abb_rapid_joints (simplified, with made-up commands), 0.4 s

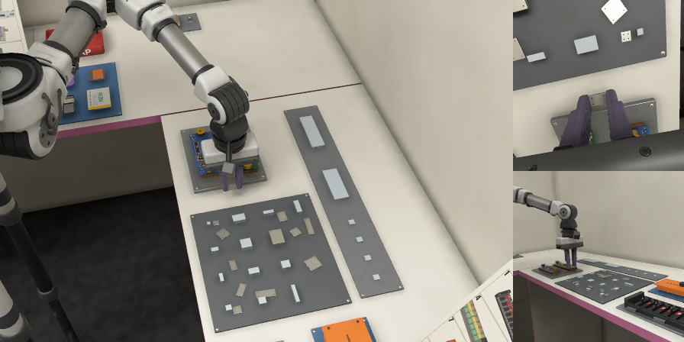R joints -60 104 104 129 87 70 28, 609 -13 54, 0 0 -100, -100 8 0, 19. Torso joints 663. Base. Camera 389 -861 1018, 21 65 -73, 95 -31 0
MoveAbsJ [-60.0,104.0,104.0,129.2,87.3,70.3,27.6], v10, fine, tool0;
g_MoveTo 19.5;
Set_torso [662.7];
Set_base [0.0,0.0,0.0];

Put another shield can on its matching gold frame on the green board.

MoveAbsJ [-66.5,103.3,104.8,117.8,84.6,70.9,45.9], v300, fine, tool0;
g_MoveTo 0.0;
